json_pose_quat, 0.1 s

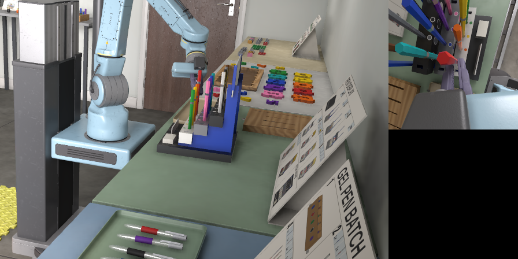R 413 -172 147, 27 -63 -73, -92 -40 0, 8. Base. Camera 667 -1573 494, -17 93 -31, 97 21 9
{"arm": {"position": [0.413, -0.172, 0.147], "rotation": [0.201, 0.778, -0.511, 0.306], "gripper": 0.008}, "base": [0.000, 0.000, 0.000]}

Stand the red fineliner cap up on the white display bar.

{"arm": {"position": [0.414, -0.173, 0.143], "rotation": [0.202, 0.778, -0.511, 0.305], "gripper": 0.000}}
